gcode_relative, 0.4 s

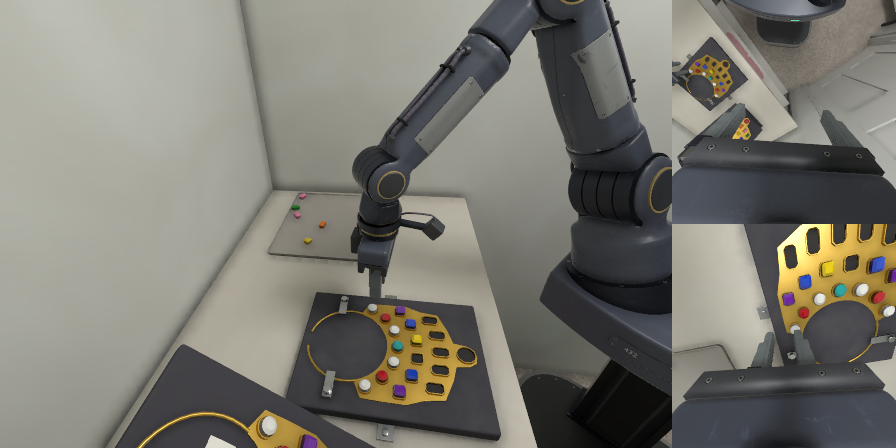R 396 -423 75, 0 0 -100, 83 55 0, 28. L 376 31 467, 0 0 -100, 0 100 0, 110. Base. Camera 722 -117 518, -50 -65 -57, -77 64 -5

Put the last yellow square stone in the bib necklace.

T1 G91 G1 X-9.3 Y-87.9 Z-0.6 A0.1 B0.3 C-7.0 S27.9
